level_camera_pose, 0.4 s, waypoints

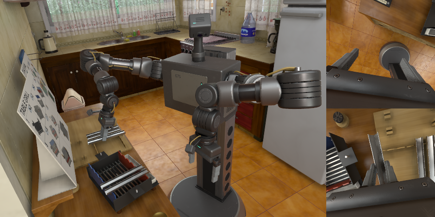R -367 654 1001, -29 94 -17, -50 0 87, 23. L 97 581 639, -7 100 -1, -56 -3 83, 110. Base. Camera 785, -4 45 89, 100 8 0
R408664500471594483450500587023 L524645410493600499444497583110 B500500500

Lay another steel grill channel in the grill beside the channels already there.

R423657463471593479442500582000
